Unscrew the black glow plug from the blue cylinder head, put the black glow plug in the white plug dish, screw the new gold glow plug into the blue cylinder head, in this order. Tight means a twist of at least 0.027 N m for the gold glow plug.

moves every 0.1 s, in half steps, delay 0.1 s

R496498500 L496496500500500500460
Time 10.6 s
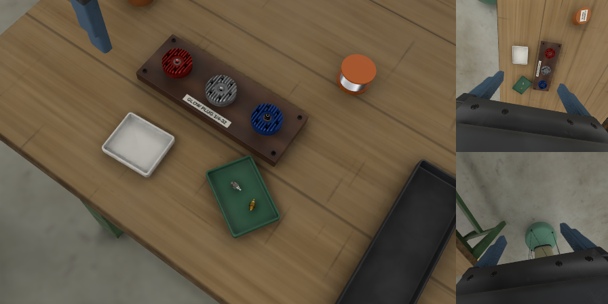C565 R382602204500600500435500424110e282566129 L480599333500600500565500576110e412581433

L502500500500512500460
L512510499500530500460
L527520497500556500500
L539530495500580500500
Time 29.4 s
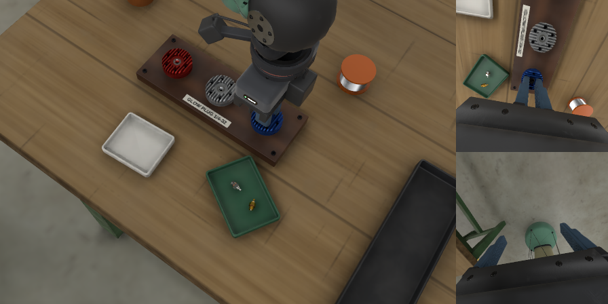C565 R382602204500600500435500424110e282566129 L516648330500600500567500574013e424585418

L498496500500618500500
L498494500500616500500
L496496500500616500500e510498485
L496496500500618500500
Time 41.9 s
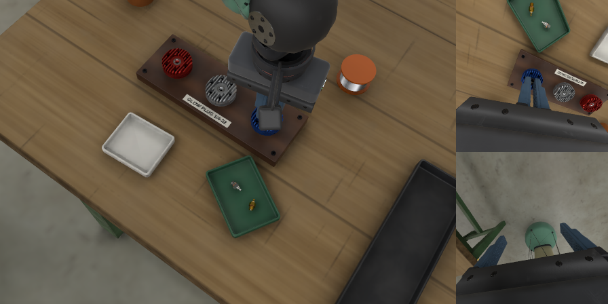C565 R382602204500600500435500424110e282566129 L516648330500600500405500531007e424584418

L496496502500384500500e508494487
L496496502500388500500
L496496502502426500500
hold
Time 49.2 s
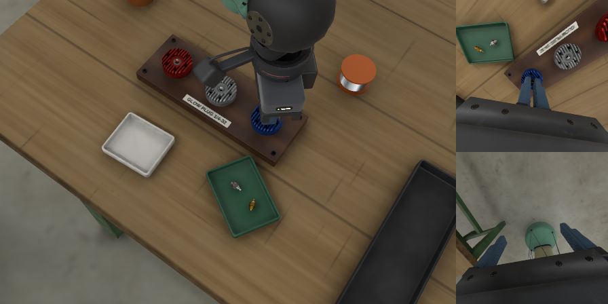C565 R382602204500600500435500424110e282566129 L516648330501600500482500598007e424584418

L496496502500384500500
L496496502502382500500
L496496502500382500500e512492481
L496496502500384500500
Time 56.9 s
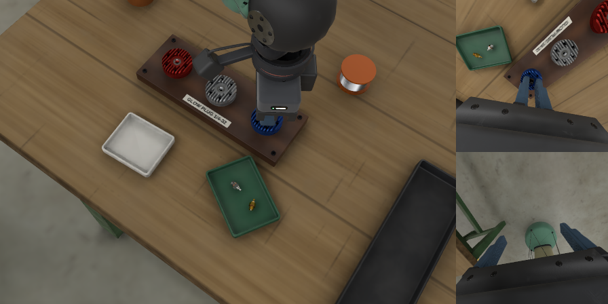C565 R382602204500600500435500424110e282566129 L516648330500600500513500599013e424585418

L498496500500614500500
L498496500500614498500
L496496500500614500500e508496487
L496496500500612500500
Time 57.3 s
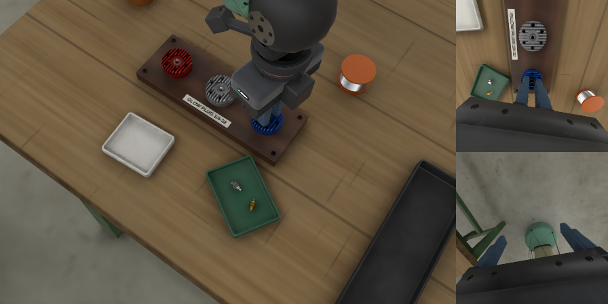C565 R382602204500600500435500424110e282566128 L516648330500600500581500559013e424585418

L498496500500610500500
L498498502500584500500
L498498500500544500500
L496496500
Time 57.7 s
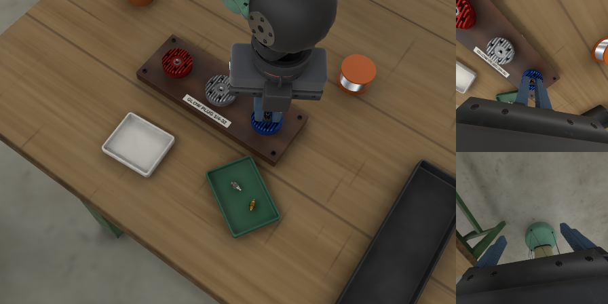C565 R382602204500600500435500424110e282566128 L516649330500600500599500490013e424586418

L496496500
L496496500500498500487
hold
hold
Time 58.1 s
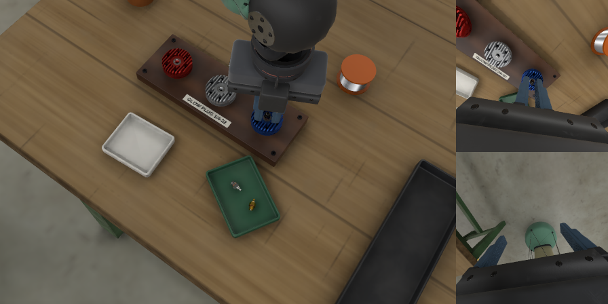C565 R382602204500600500435500424110e282566128 L516649330500600500599500485013e424586418

hold
hold
L496496500500486500500e510490483
L496494500500464500500
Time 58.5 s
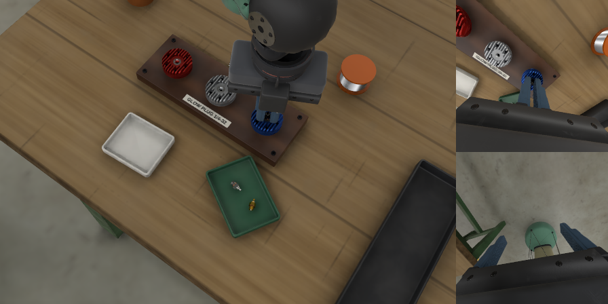C565 R382602204500600500435500424110e282566128 L516649330500600500599500485008e424586418

L498494500500436500500
L498494500500408500500
L496496502500392500500e508492487
L496496502500388500500
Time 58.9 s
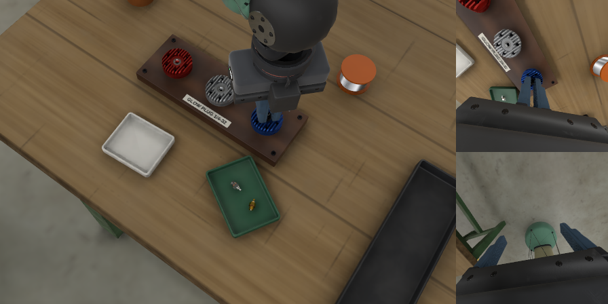C565 R382602204500600500435500424110e282566129 L516648330500600500596500527008e424585418

L498494500500386498500
L498498500500388500500e508496487
L496496500500388500500
L496494500500386500500
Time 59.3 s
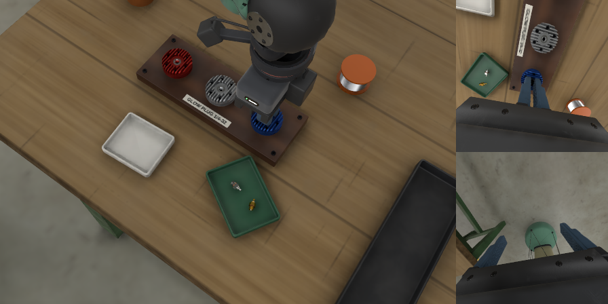C565 R382602204500600500435500424110e282566129 L516649330500600500548500588007e424585418

L496496500500388500500e510492483
L498496500500386500500
L498494500500386500500
L498496502500388500500e510496485
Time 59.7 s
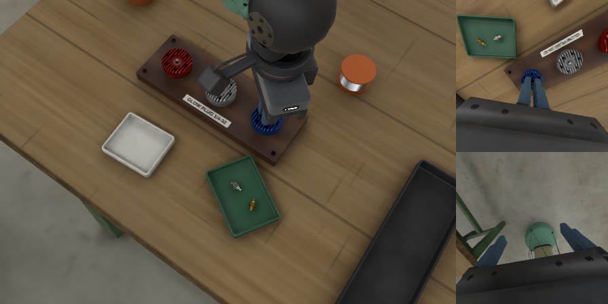C565 R382602204500600500435500424110e282566129 L516648330500600500468500595007e424584418

L496496502500388500500
L496496502500390498500
L498496502500388498500e508494487
L498496502500388500500
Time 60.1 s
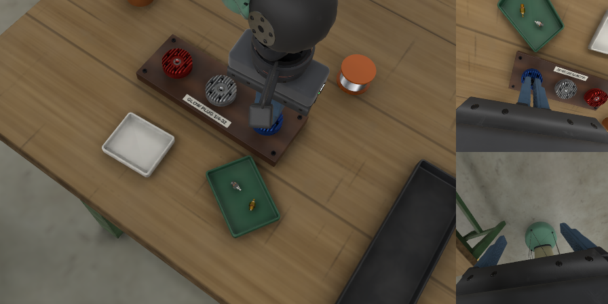C565 R382602204500600500435500424110e282566128 L516648330500600500410500543007e424584418

L496494502500386500500
L496492502500388500500e512492481
L496490502500416500500
L496490502502460500500
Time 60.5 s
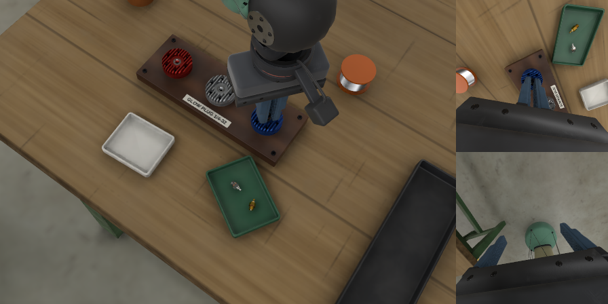C565 R382602204500600500435500424110e282566129 L516648330500600500407500464007e424584418

hold
L498496498500500500500
L498496500
L498486500500512500500
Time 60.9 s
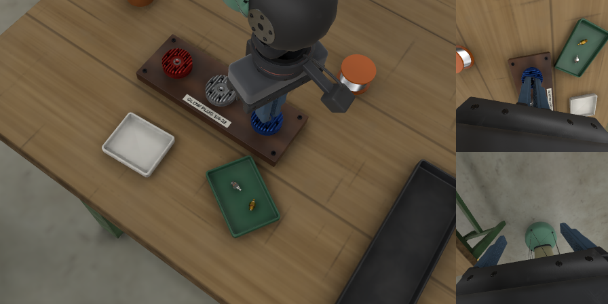C565 R382602204500600500435500424110e282566129 L516648330500600500415500448007e424583418

L496474502500532500500
L486464498500558500500
L468462496500582500500
L447468490500596500500e495498507
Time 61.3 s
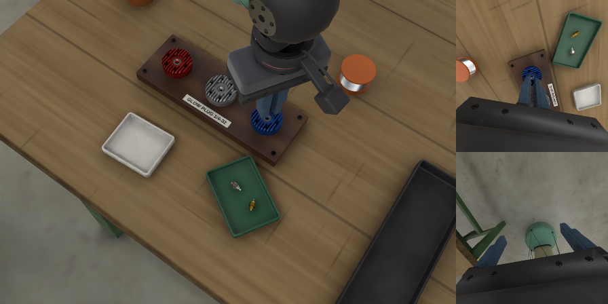C565 R382602204500600500435500424110e282566129 L516644330500600500405500468007e424583419

L431480488500600500500e490502515
L419488486500602500500e485512522
L415494486500600502500e488516519
L411498485500600502500e485514520
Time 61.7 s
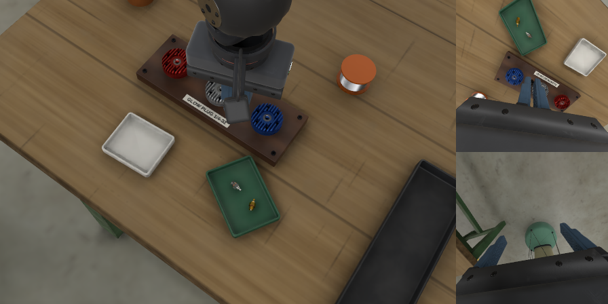C565 R382602204500600500435500424110e282566128 L503640328501600500407501538007e420585425

L407498483500600502500e486510518
L407502485500600502500
L407506483500600500500
L419516486500588500500
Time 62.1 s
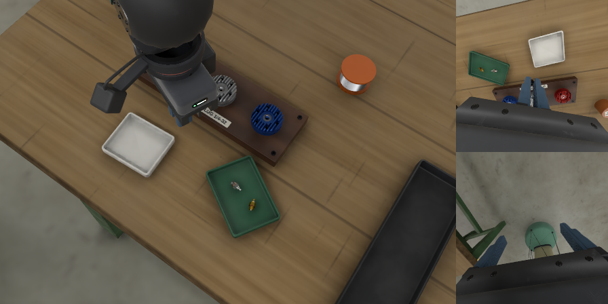C565 R382602204500600500435500424110e282566129 L485640325500600500456500590007e415590431

L437528490500568502500
L463530493500540502500
L482528496500518500500
L494518499500504500500
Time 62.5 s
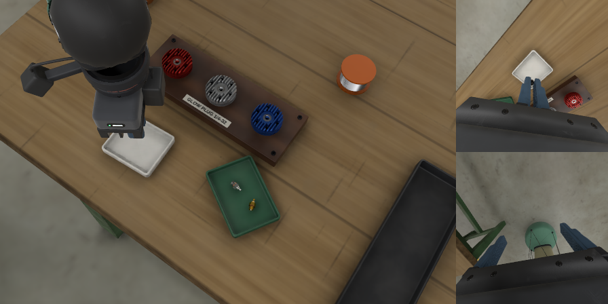C565 R382602204500600500435500424110e283566129 L472646323500600500504500600007e412593434

L496508500
hold
hold
L498498500
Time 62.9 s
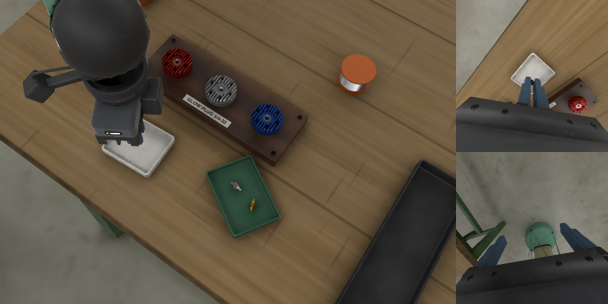C565 R382602204500600500435500424110e283566129 L471649322500600500506500600007e412594435

L498502500
L498508502
L498516502
L498520500
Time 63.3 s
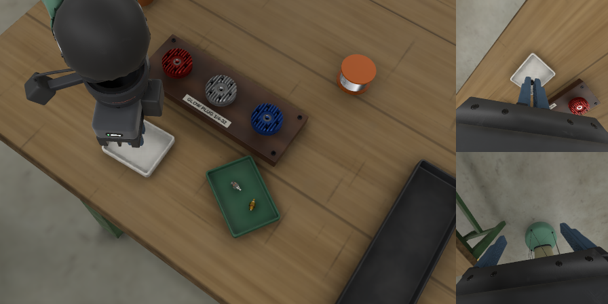C565 R382602204500600500435500424110e283566129 L471650323500600500506500600007e412594435

L498518500
L498514500
L496510500
L496504500
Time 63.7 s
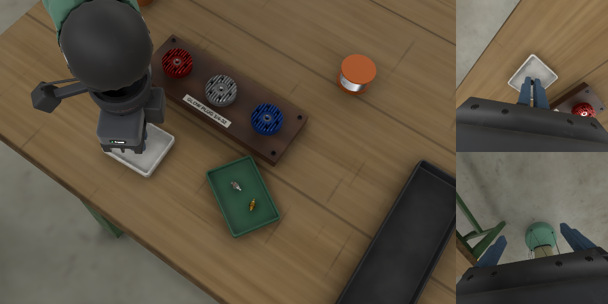C565 R382602204500600500435500424110e283566129 L471655323500600500506500600007e412594435

hold
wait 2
L498496500500500500510
L498496500500500500506
hold
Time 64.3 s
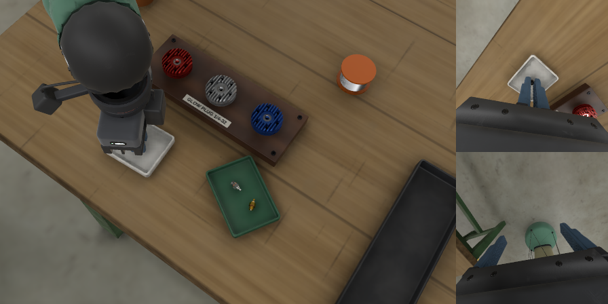C565 R382602204500600500435500424110e283566129 L471655322500600500506500600007e412594435

hold
L498484500500510500500
L498462500500528500500
L513450492500552498500
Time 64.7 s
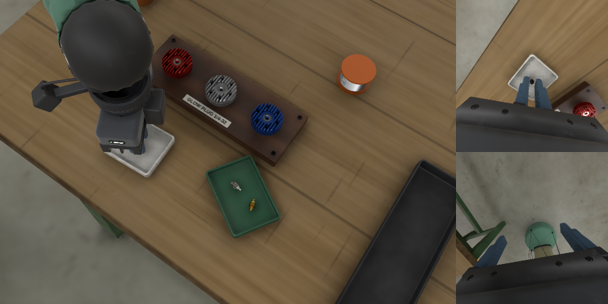C565 R382602204500600500435500424110e283566129 L471654322500600500511500599013e412594435

L539456479500576496500e528464465
L562470467498590496500
L577478461497596496500
L582490458495598495500
